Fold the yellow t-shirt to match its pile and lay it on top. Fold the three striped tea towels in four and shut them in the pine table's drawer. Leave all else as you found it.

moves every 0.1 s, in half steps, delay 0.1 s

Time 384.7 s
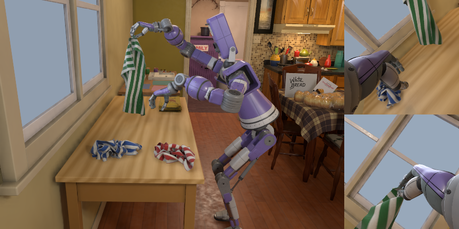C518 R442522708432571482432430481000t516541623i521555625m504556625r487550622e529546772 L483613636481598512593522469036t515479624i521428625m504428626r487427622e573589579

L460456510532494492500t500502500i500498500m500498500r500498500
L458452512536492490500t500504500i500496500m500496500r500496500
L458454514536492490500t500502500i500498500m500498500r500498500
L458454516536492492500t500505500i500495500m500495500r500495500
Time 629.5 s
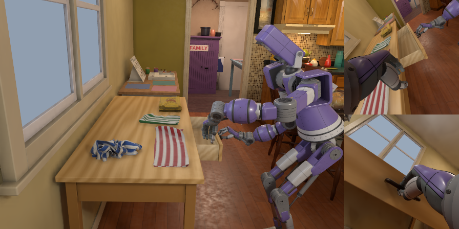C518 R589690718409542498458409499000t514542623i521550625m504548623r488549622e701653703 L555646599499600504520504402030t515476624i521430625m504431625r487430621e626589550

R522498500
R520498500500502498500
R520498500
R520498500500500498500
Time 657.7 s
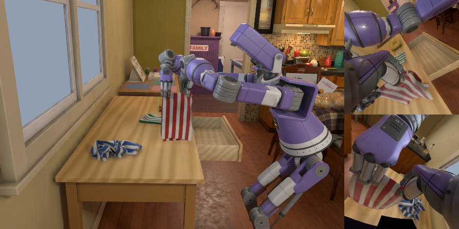C518 R497594624500600495498495400002t516542622i521558625m504559624r487556622e555579674 L524594624500600504505504400001t516456622i520440624m504441624r487442621e558565536

hold
hold
hold
hold
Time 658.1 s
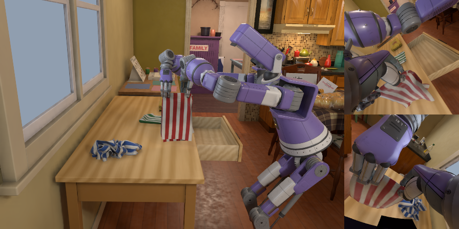C518 R497594624500600495498495400002t516542622i521558625m504559624r487556622e555579674 L524594624500600504505504400001t516456622i520440624m504441624r487442621e558565536

hold
hold
hold
hold
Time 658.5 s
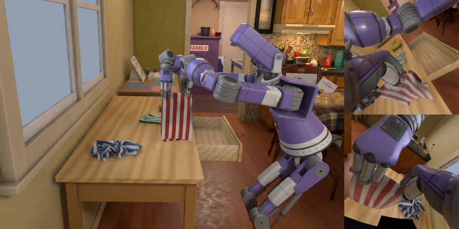C518 R497594624500600495498495400002t516542622i521558625m504559624r487556622e555579674 L524594624500600504505504400001t516456622i520440624m504441624r487442621e558565536

hold
hold
hold
hold
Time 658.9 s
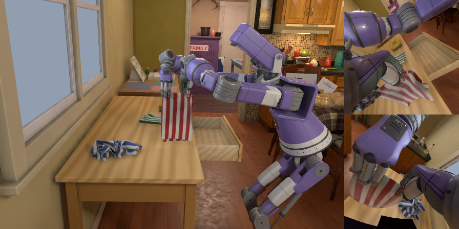C518 R497594624500600495498495400002t516542622i521558625m504559624r487556622e555579674 L524594624500600504505504400001t516456622i520440624m504441624r487442621e558565536

hold
hold
hold
hold
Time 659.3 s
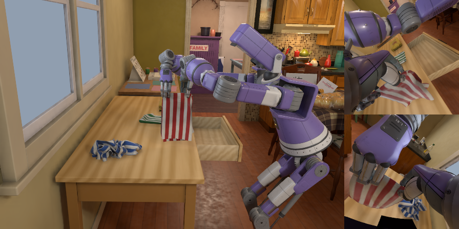C518 R497594624500600495498495400002t516542622i521558625m504559624r487556622e555579674 L524594624500600504505504400001t516456622i520440624m504441624r487442621e558565536

hold
hold
B499499500
B498496500
B497493500
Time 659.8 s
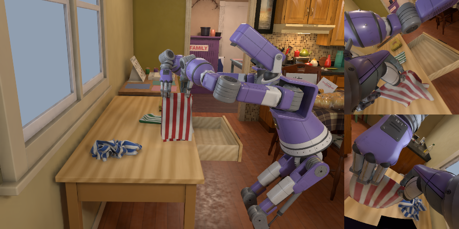C518 R497594624500600495498495400002t516542622i521558625m504559624r487556622e555579675 L524594625500600505505505400001t516456622i520440624m504441624r487443621e558565537

B496489500
B495486500
B494483500
B493480500
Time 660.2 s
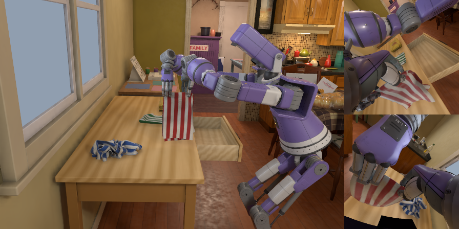C518 R499594630500600495498495400002t516542622i521558625m504559624r487556622e557579680 L526594630500600504505504400001t516456622i520440624m504441624r487443621e560565542

B492478500
B490475500
B489472500
B488469500
